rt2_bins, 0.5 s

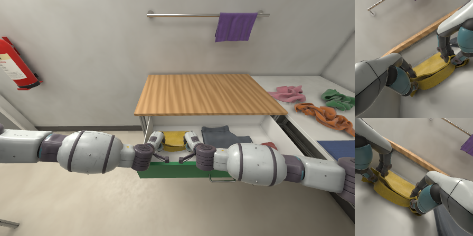R 695 -59 42, 33 11 -94, 93 10 34, 0, tips 23 51 151, 31 72 154, 6 69 154. L 694 96 43, 33 -9 -94, -94 7 -34, 1, tips 24 -52 151, 31 -74 155, 7 -72 154. Base. Head 0 42. Camera 237 0 671, 74 0 -67, 0 -100 0

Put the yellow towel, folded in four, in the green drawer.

0 137 128 145 128 128 128 255 128 128 128 128 128 128 128 128 128 137 128 145 128 128 128 255 128 128 128 128 128 128 128 128 128 128 128 128 128 128
